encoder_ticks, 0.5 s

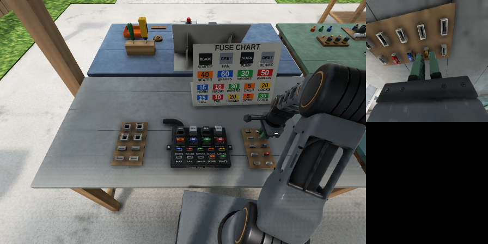R joints 17 33 111 0 35 -115, 469 -121 48, 1 0 -100, 99 14 1, 14. Torso joints 534. Base. Head 8 54. Camera 13 177 703, 58 8 -81, 14 -99 0
2236,2428,3316,2053,2446,740,14,534,0,0,2048,2139,2660

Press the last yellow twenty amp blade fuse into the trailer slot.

2236,2441,3315,2051,2432,742,14,534,0,0,2048,2137,2660
